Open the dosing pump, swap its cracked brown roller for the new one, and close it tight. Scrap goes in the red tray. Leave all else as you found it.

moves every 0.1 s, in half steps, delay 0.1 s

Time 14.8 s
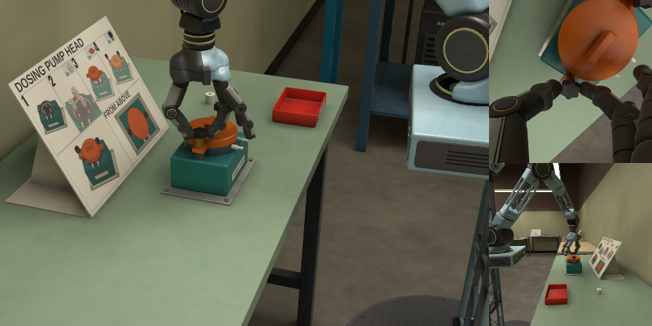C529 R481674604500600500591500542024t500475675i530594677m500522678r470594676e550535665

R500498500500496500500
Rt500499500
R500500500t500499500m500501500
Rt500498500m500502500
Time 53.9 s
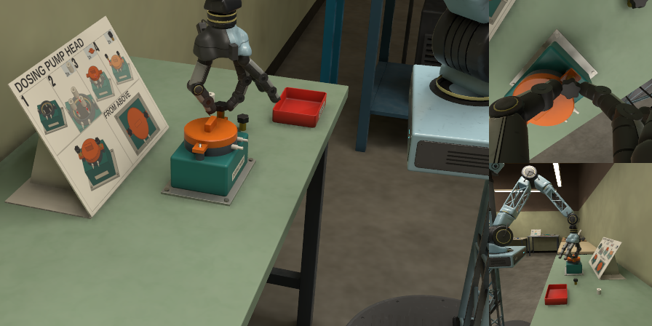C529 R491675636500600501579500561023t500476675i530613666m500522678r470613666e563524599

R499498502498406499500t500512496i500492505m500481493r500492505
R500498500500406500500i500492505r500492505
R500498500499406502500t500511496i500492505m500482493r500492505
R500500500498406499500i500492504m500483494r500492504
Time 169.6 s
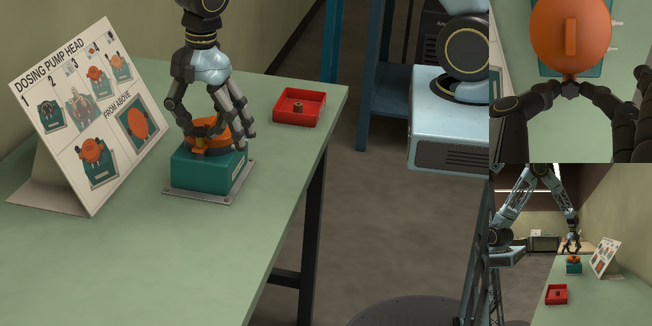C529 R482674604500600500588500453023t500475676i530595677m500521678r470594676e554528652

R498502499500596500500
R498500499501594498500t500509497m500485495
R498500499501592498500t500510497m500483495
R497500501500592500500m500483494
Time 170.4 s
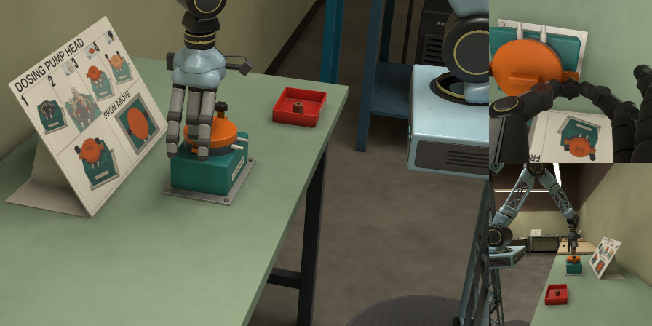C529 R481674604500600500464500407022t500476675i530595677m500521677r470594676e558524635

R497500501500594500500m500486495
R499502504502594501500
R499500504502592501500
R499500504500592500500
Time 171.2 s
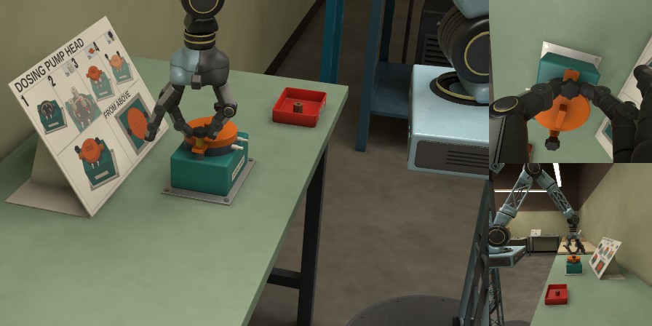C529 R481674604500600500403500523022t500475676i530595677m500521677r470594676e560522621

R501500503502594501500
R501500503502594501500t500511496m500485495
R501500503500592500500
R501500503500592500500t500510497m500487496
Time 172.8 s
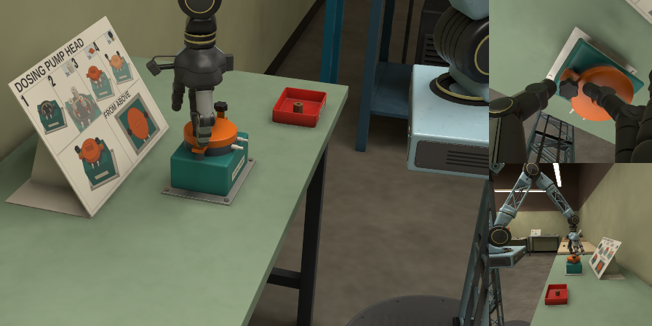C529 R481674604500600500472500596037t500468676i530615665m500528678r470617664e562522613

R499496497500410500500i500507494r500506495
R500498500500408500500
R500500500500406500500i500501499
R500500500498406499500i500503497
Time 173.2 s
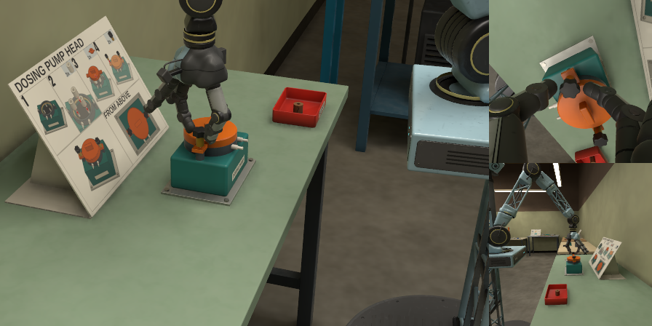C529 R481673604500600500417500556037t500469676i530620661m500529678r470625657e561522619

R500500500498408499500i500503497e494502538
R502500501500408500500i500505496
R501500503500408500500i500503497
R500500500498408499500
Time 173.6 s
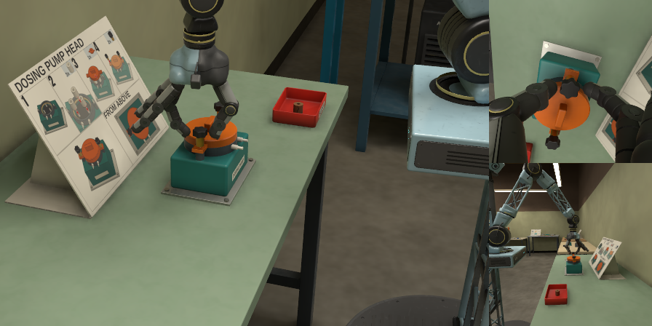C529 R481673604500600500401500488037t500469676i530621660m500529678r470625657e560522626

R500500500498408499500i500505496
R499500502500408500500i500505496
R500500500500406500500
R500500500498406499500
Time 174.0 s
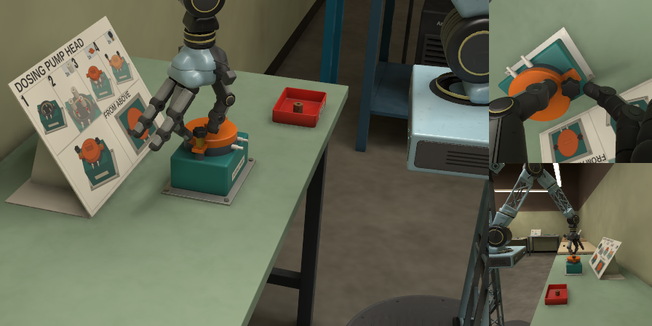C529 R481673604500600500433500426037t500469676i530623658m500529678r470624657e558523633

R499500502498408499500
R500500500499408502500
R500500500499408502500
R500500500500408500500
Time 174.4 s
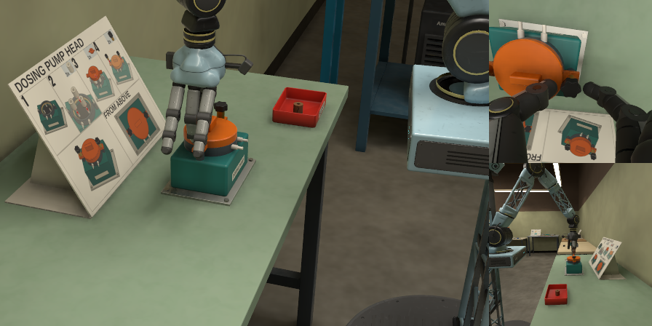C529 R481673604499600500499500400037t500469676i530625657m500529678r470624657e557525640

R500500500500408500500
R500500500500408500500
R500500500500406500500
R500500500498406499500
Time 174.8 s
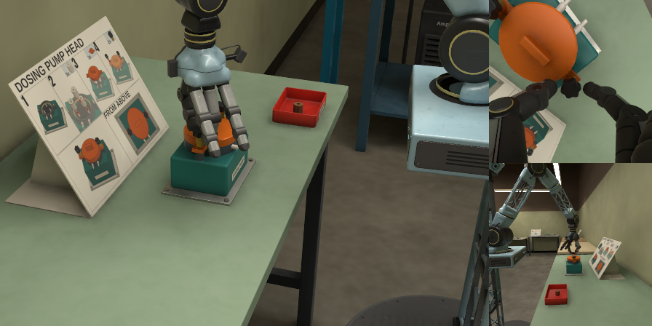C529 R481673604499600500565501424037t500469676i530625657m500529678r470624657e555527648

R500500500498404499500
R500500500500404500500
R500500500500404500500
R500500500500402500500
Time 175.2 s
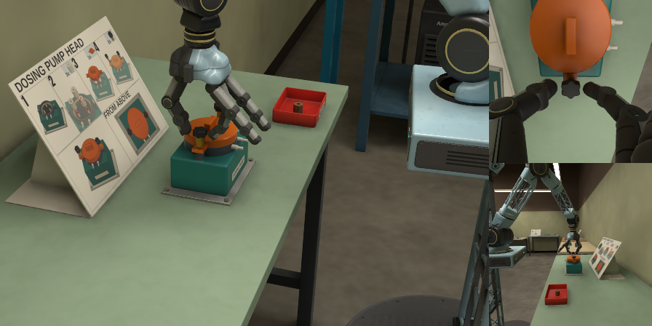C529 R481673604500600500599500488037t500469676i530625657m500529678r470624657e552532659

R499500502499404502500
R500500500499430502500t500504500m500497500
R500500500500468500500t500505500m500496500
Rt500505500
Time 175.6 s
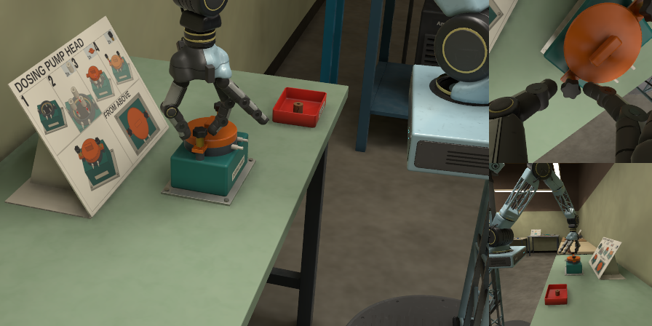C529 R481673604499600500589501546034t500470676i530625657m500527678r470624657e551536666

Rt500505500m500496500
R502500501500528500500t500504500m500496500
R502500501500568500500t500505498i500499501m500493498
R501500498500592500500t500514495i500495504m500479492r500496503
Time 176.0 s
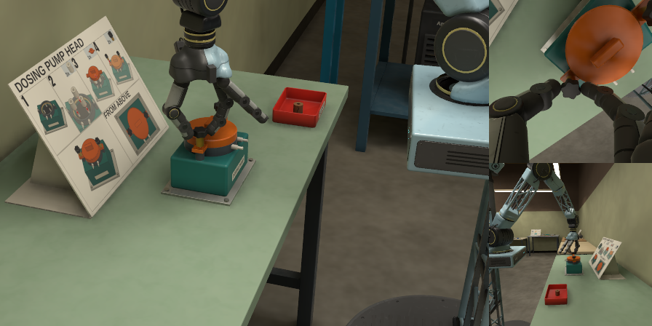C529 R481673604499600500594500533027t500474676i530625657m500524678r470624657e552533663

R500500500500598500500t500522491i500493506m500468486r500492507
R500500500500598500500t500519492i500493506m500472487r500492506
R501498498500598500500t500519493i500492506m500472488r500492506
R500498500500598500500t500518493i500492506m500473489r500492506
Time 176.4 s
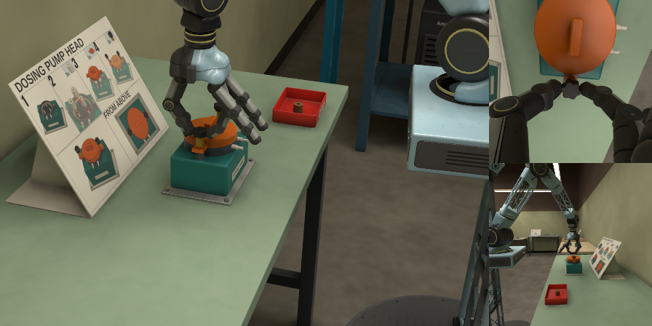C529 R481674604500600500592500460023t500476675i530618663m500522677r470616664e554528652

R498498499500596500500i500492506r500492505
R498498499500594500500t500517494i500492505m500474490r500492505
R498498499500592500500i500492505r500492505
R498498499500592500500i500494504m500475490r500492505
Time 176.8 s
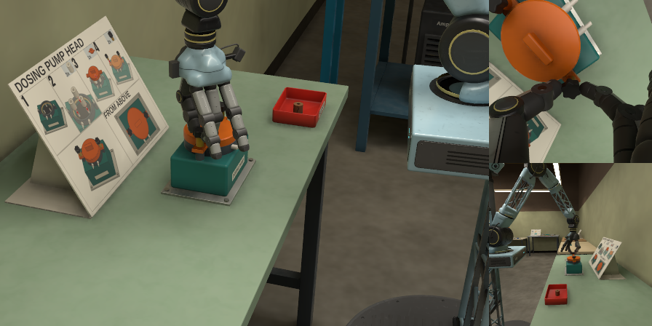C529 R482674604500600500541500409023t500476675i530608670m500523677r470607670e557525643

R498498499500592500500t500516494i500493504r500492504
R498498499501592498500i500495502m500476490r500495502
R498498499503594499500i500498501m500476491r500497501
R498498499502594501500t500515495i500497501m500477491r500496502
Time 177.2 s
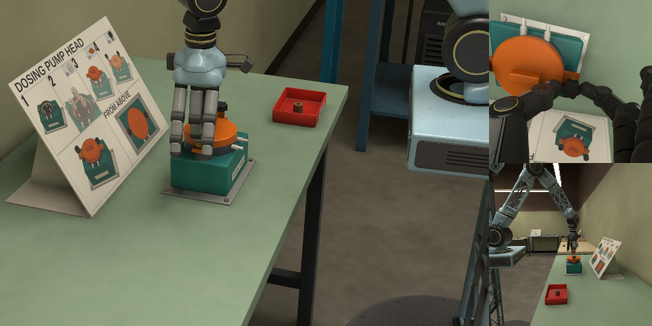C529 R482674604500600499471500404024t500476675i530600674m500523677r470598675e558524635

R498498499500592500500i500496502
R497500501500592500500i500496502
R497500501502592501500i500497501m500478492
R497498501502594501500t500515495i500498501m500479492
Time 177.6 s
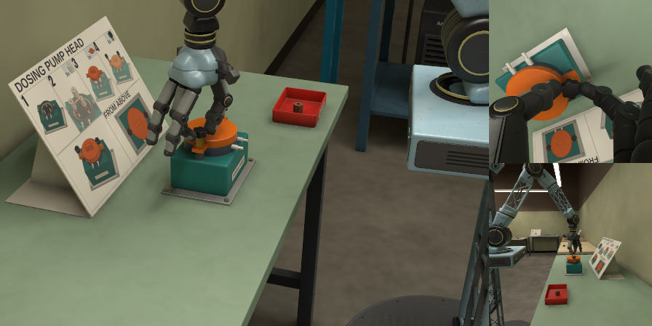C529 R482674604500600500415500447024t500476676i530597676m500522677r470595676e559523628

R497498501500594500500
R499500502500592500500
R499500502500592500500t500514495i500499500m500480493
R499498502500594500500m500481493
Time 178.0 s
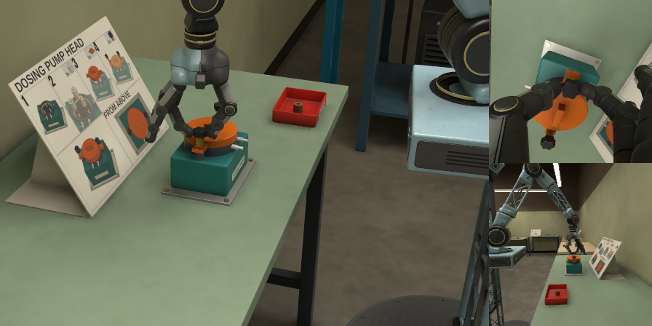C529 R481674603500600499401500516024t500476676i530596676m500522677r470595677e561522621

R499498502503594499500
R499500502503592499500
R499500502500592500500
R501498503500594500500e504500480
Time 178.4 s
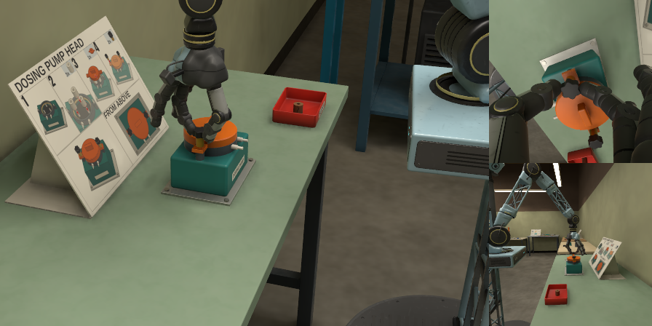C529 R481674603500600500436500577024t500475676i530595676m500522677r470595677e561522615

R501498503500578500500t500508497m500489496
R499500502502540501500t500501500m500498500
R501498503502510501500t500499500m500501500
R501498503500500500500
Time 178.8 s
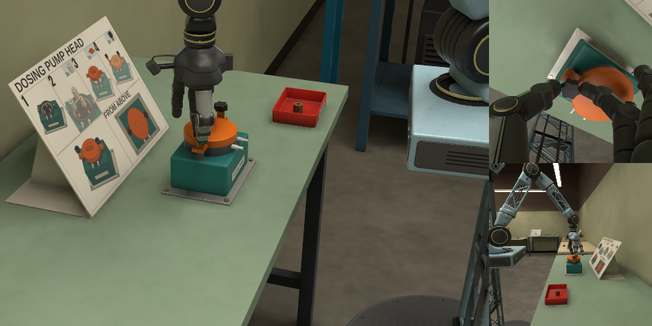C529 R481674604500600500476500597026t500474676i530595676m500523678r470595677e562522612

Rm500501500
R500500500t500500499m500501500
Rt500497500m500504500
Rt500496500
Rt500497500
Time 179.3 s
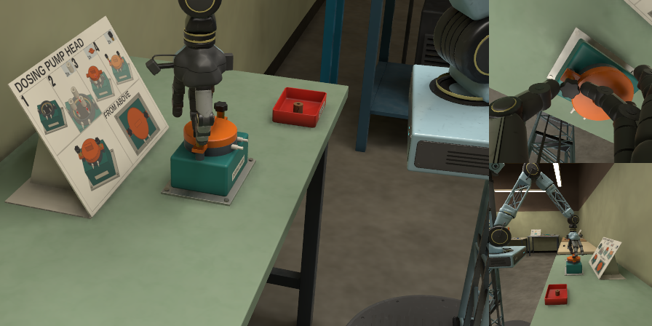C529 R481673604500600500476500597031t500471676i530595676m500526678r470595677e562522612

Ri500511494r500511494
R500500500500482500500i500517491m500501500r500517491
R500502500500446500500i500517490r500519489
R500502500500420500500i500516490r500516489
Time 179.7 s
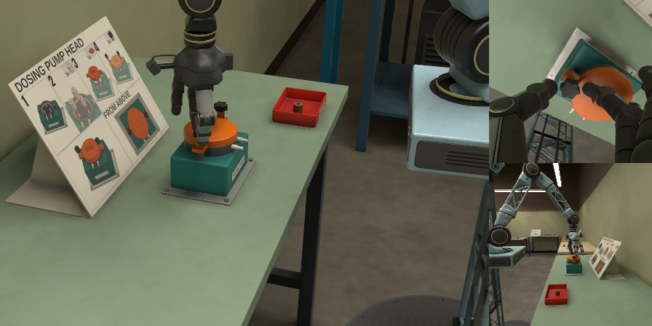C529 R481673604500600500465500594036t500469676i530607670m500528678r470607670e562522614

R502500501500412500500i500514490r500511491
R502500501500410500500i500510492r500510492
R500500500498410499500i500505495
R500500500498410499500i500503497r500504497
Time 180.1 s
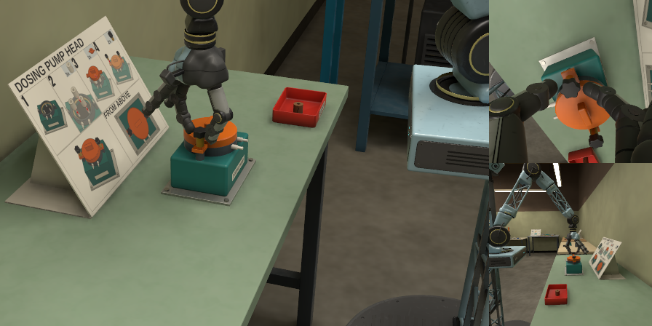C529 R481674604500600500414499551036t500469676i530622660m500528678r470623659e561522620

R500500500500410500500i500503497
R500498500500410500500i500503497
R500500500500408500500i500503497
R499500502500408500500i500503497
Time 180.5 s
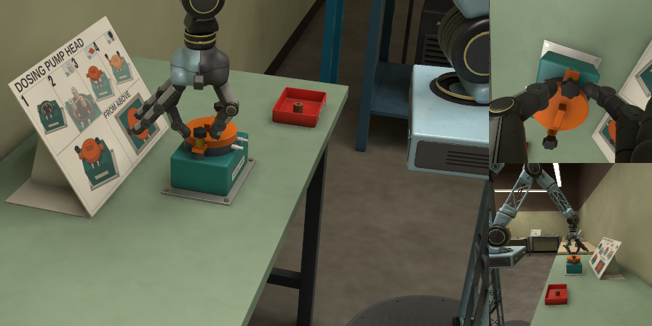C529 R481674604500600500401500484036t500469676i530620661m500528678r470624658e560523626

R501500503498408499500i500503497
R500500500498406499500
R500500500500406500500i500506494
R500500500500408500500i500507494
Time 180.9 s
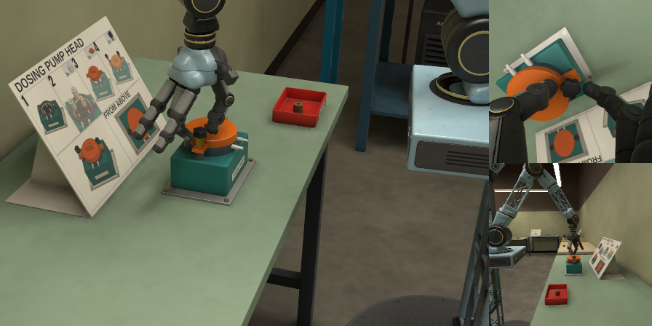C529 R481674604500600500437500422036t500469676i530618663m500528678r470624658e558523633

R500500500500408500500
R499500502500406500500i500504497
R500500500500406500500i500503497
R500500500498408499500
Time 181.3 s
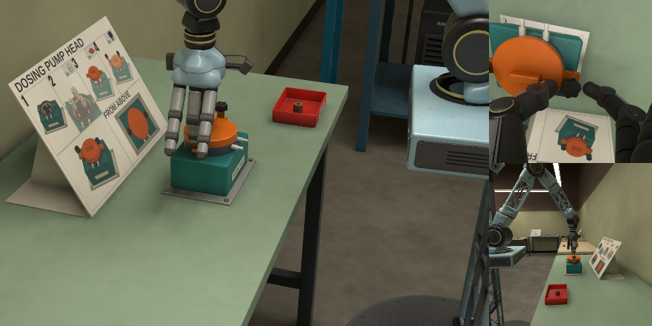C529 R481674604500600500504500400036t500469676i530623658m500528678r470624658e557525640

R500500500498408499500
R499500502500408500500
R500500500500406500500
R500500500500406500500t500504500m500497500
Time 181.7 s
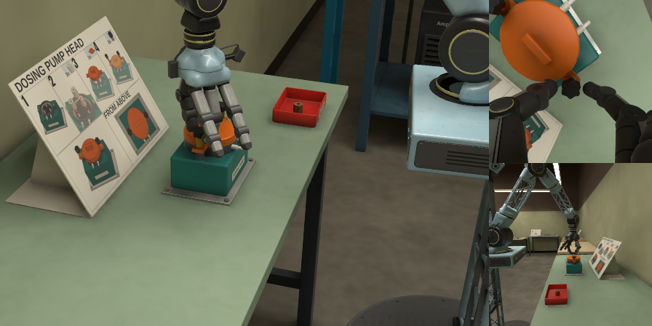C529 R481674604500600500568500427036t500469676i530625657m500528678r470624658e555528649

R499500502499406502500t500505500m500495500
R500500500497416501500t500505500
R500500500498452499500t500505500m500495500
R500500500500498500500t500504499i500499501m500494499
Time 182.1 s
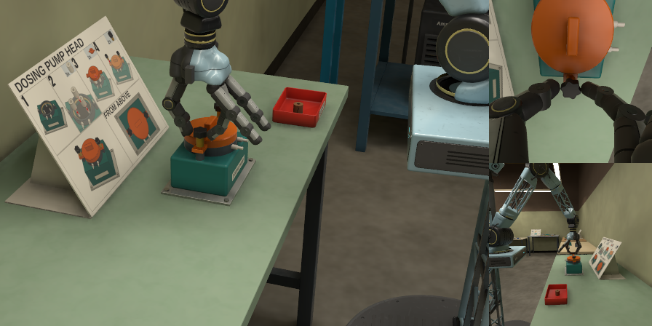C529 R481674604500600500599500484028t500474676i530625656m500525678r470624658e553531657

R501500498500548500500t500510496i500494506m500484494r500497502
R500500500500582500500t500516493i500493506m500474489r500493506
R500500500501594498500t500515494i500493506m500477490r500490508
R500498500500594500500t500515495i500492506m500477491r500492506
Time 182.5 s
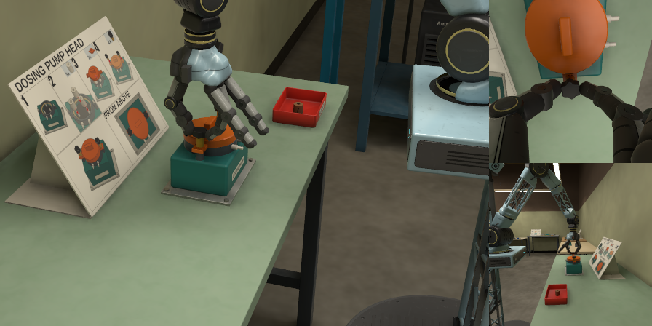C529 R481674604500600500584500446023t500476675i530620661m500522677r470617664e554528650

R500498500502594501500i500492506r500494504
R500498500502594501500i500492506
R498498499500594500500i500492505r500500499
R498498499500594500500t500514495i500492505r500502498
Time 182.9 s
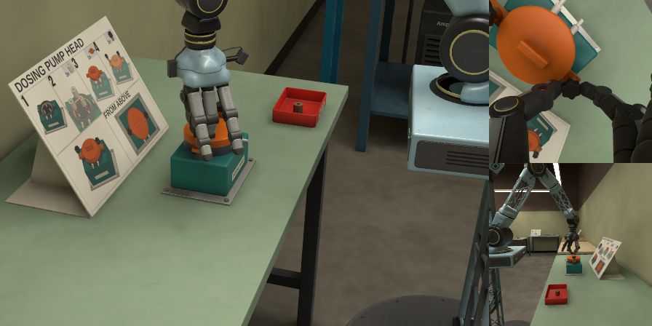C529 R481674604500600500527500404022t500477675i530611668m500522677r470605672e557525641

R498498499500594500500i500493504m500478492
R498498499500592500500t500513495i500493504m500479492
R498498499500592500500
R498498499500594500500t500512496i500496502m500480493
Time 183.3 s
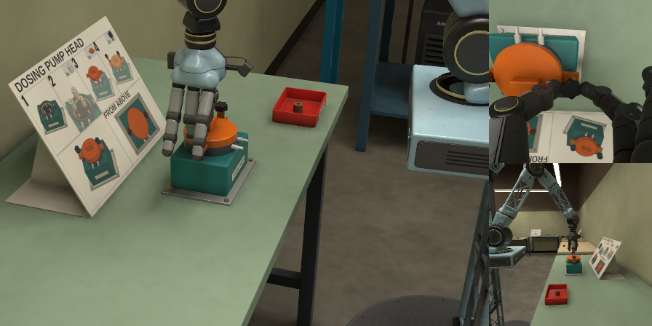C529 R482674604500600500457499410023t500476675i530602673m500522677r470602674e558523633

R497498501500594500500i500497501
R499498502501594498500m500481493
R499498502501594498500i500497501m500482493r500506496
R499498502502594501500t500512496i500496501m500483494
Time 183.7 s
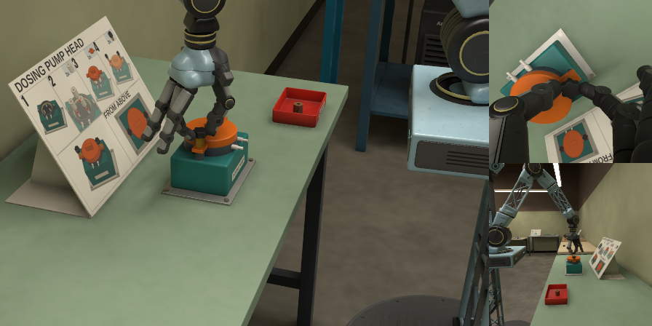C529 R481674604500600499408500461023t500476675i530598675m500522678r470602674e559523626

R499498502502592501500t500511496
R499498502500590500500m500484494
R499498502500590500500
R499498502500590500500e503500478
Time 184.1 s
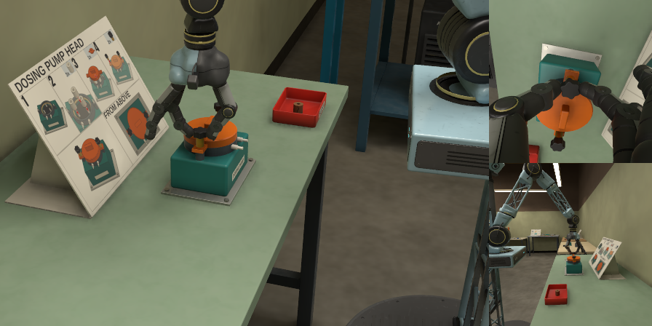C529 R481674604500600499405500530023t500476676i530594676m500522678r470603673e561522620

R500498500500590500500
R499498502500590500500
R500498500501590498500
R500498500501584498500t500509497m500487496r500505497
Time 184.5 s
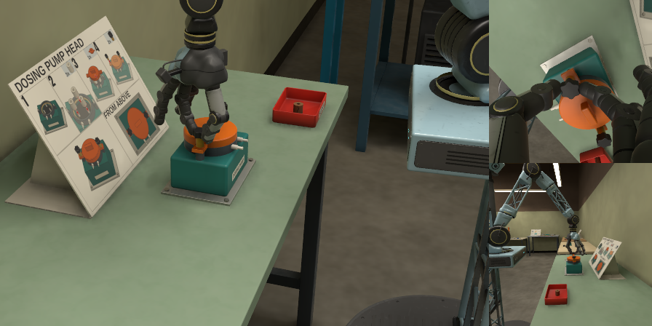C529 R481674604500600499446500584023t500476676i530594676m500522678r470603673e561522614

R500498500502554501500t500503499m500495499r500502499
Rt500499500m500501500r500499500
R500498500500502500500r500498501
Rt500499500
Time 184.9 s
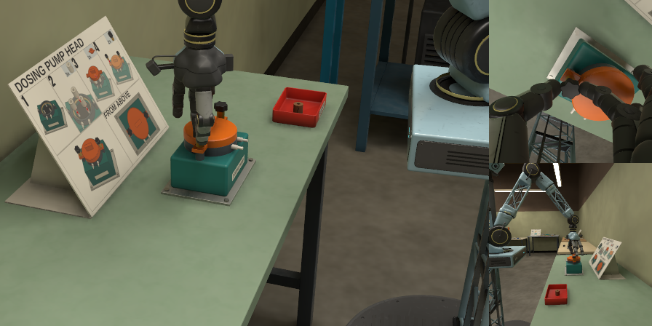C529 R481674604500600500476500597026t500474676i530594676m500523678r470603673e562522612

Rm500501500r500497502
Rt500498500i500504498m500503500r500501500
Rt500495500m500505500r500502499
Rr500504498
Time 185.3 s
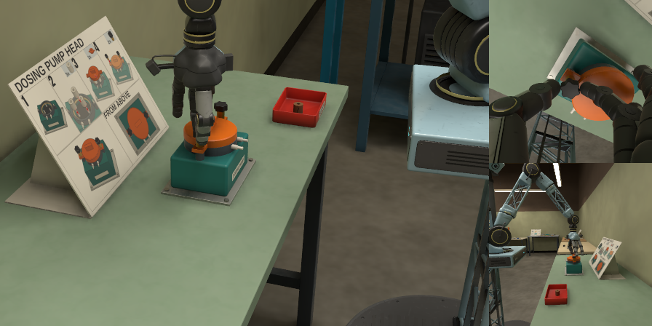C529 R481674604500600500476500597029t500473676i530596675m500525678r470603674e562522612

Rt500497500i500511495r500510494
R502500501500492500500t500499500i500514492r500512492
R502502501500458500500i500519488r500516488
R499502502500424500500i500517488r500513490
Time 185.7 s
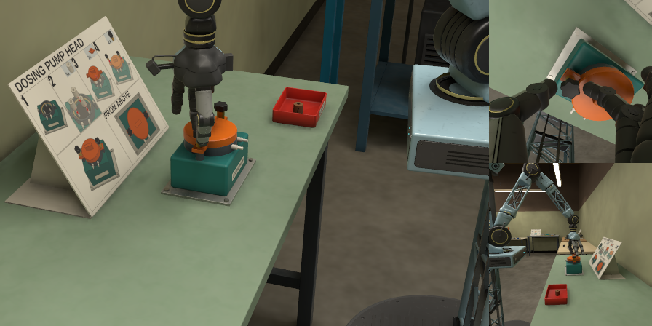C529 R481674604500600500470500595036t500469676i530608669m500528678r470612667e562522613

R499500504500410500500i500513491
R500500500500408500500r500505495
R500500500498410499500i500503497
R500500500498410499500r500503497
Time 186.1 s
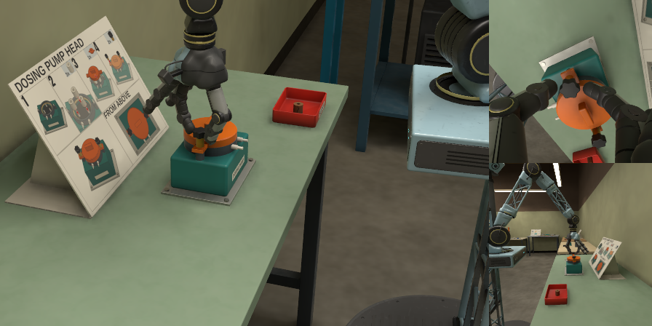C529 R481674604500600500416500555036t500469676i530624658m500528678r470621660e560522619

R499500502500410500500i500501499r500503497
R502498501500410500500i500503497r500503497
R500498500500410500500i500503497r500503497
R499500502498410499500i500505496r500503497
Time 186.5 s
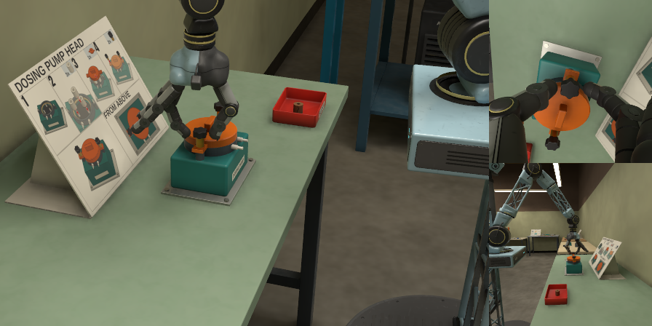C529 R481674604500600500401500488036t500469676i530621660m500528678r470619662e560522625

R500500500498410499500r500503497
R500500500500410500500i500505496r500506494
R502500501500410500500i500504497r500507494
R500500500500410500500i500502498
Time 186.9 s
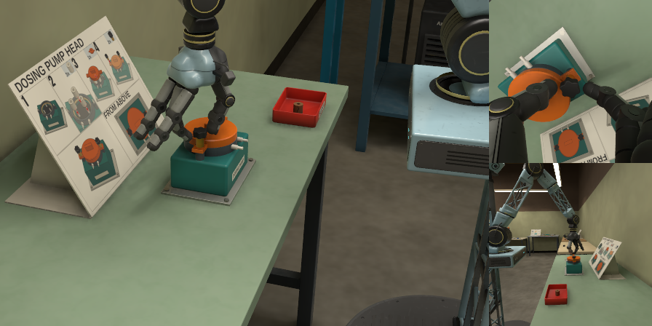C529 R481674604500600500432500427036t500469676i530624658m500528678r470618663e558523632

R500500500500408500500r500504497
R500500500498406499500r500503497
R500500500498406499500
R499500502500406500500e492510544
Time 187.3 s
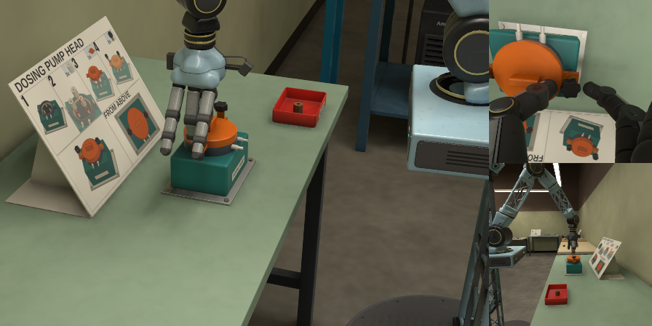C529 R481674604500600500496500400036t500469676i530623659m500528678r470624658e557525639

R500500500500406500500
R500500500498408499500
R500500500498406499500t500501500i500502498m500499500
R500500500499406502500t500505500m500496500
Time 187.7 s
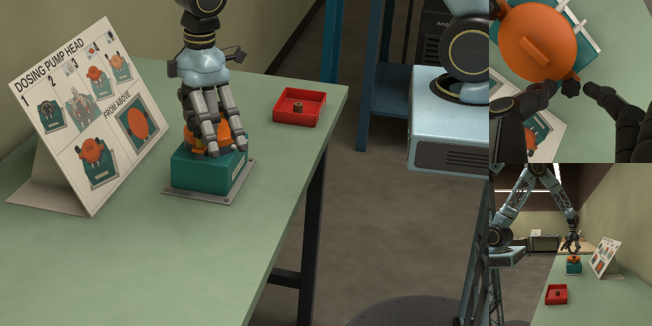C529 R481674604500600500563500423036t500469676i530623659m500528678r470625657e555528649

R499500502499406502500m500495500
R500500500500428500500t500505500m500495500
R500500500500466500500t500501500m500499500
R500500500500514500500t500506498i500501499m500490497r500497503
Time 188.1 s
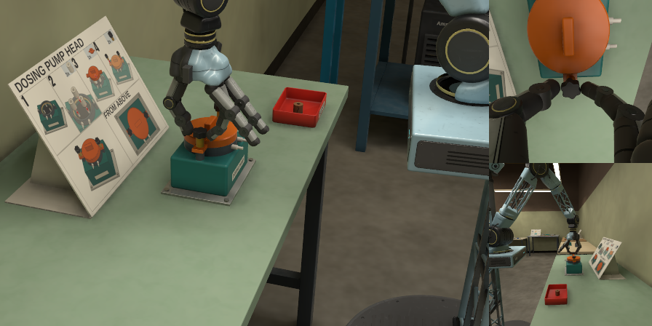C529 R481674604500600500596500472028t500474676i530622659m500525678r470625657e553530656

R500500500500562500500t500513495i500498502m500480492r500493506
R500500500500590500500t500518493i500494505m500473488r500493506
R500498500500596500500t500516494i500492506m500474489r500492506
R500498500500596500500t500517494i500491506m500473489r500492506
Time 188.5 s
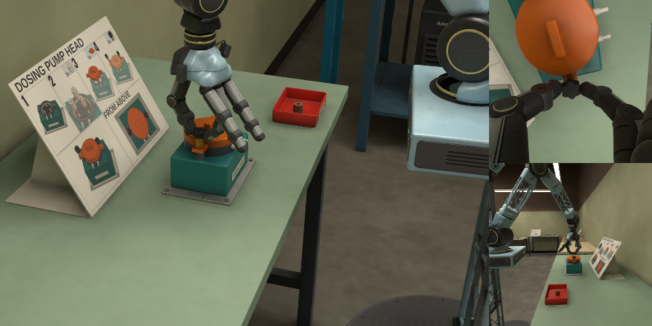C529 R481674604500600500572500431023t500476675i530617663m500522677r470619662e555527648

R498498499500594500500i500494504r500492506
R498498499500594500500i500498501r500492505
R500498500500594500500t500516494r500492505
R498498499501594498500i500503498m500474489r500492505
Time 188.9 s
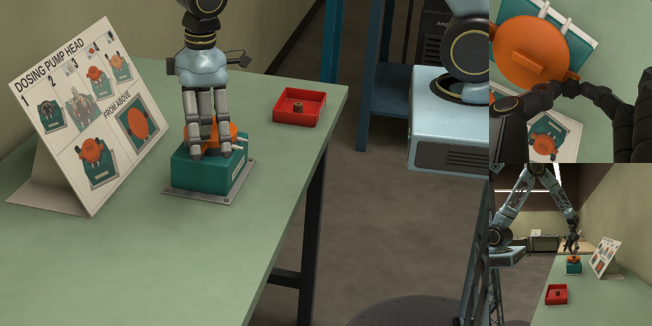C529 R481674604500600499508500400022t500477675i530604673m500522677r470609669e557525639

R498498499501594498500t500515494m500475490r500492505
R498498499502594501500m500476490r500492504
R500498500502592501500
R497498501500590500500
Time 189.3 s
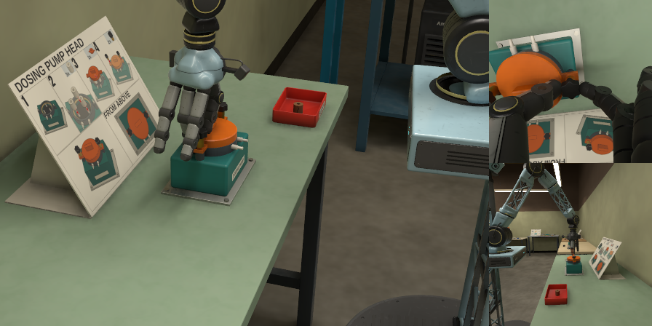C529 R481674604500600500440500420023t500476675i530604673m500522677r470599674e558523632

R497498501500590500500t500515495m500476491r500496501
R499498502502590501500
R499498502502590501500
R499498502500590500500m500477491
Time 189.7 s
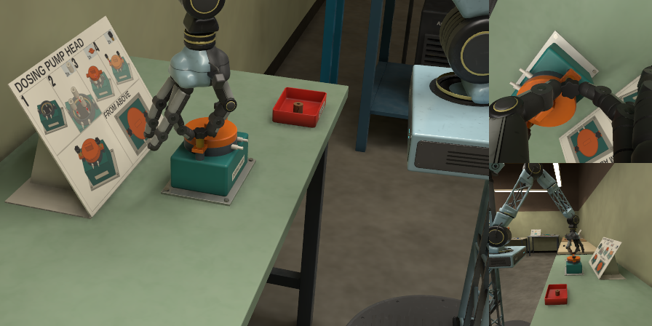C529 R481674604500600500403500477023t500476675i530604673m500521677r470594676e560523625

R499498502500592500500t500514495m500479492
R499500502500592500500t500513495m500481492
R499500502500590500500m500482493
R500498500500590500500t500513496
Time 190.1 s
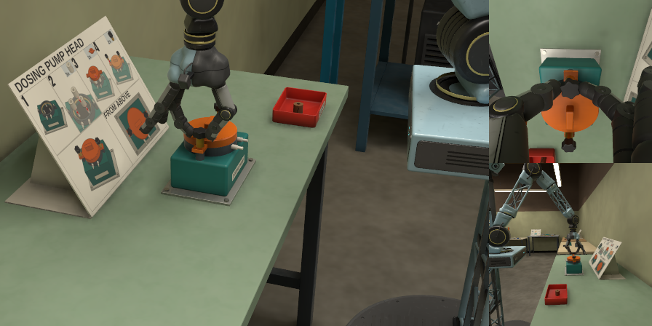C529 R481674604500600499411500545023t500476675i530604673m500521677r470594676e561522619

R500498500501590498500
R500498500503590499500
R500498500502586501500t500510497i500503498m500486495
R500498500500556500500t500504499i500501499m500494499
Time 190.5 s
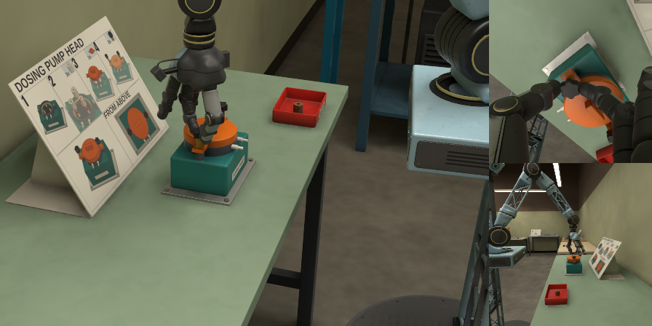C529 R481674604500600500461500592023t500475676i530604673m500521677r470594676e562522612

Rt500499500i500501500m500499500
Rm500500499
R500500500t500499499i500502499m500501499
hold
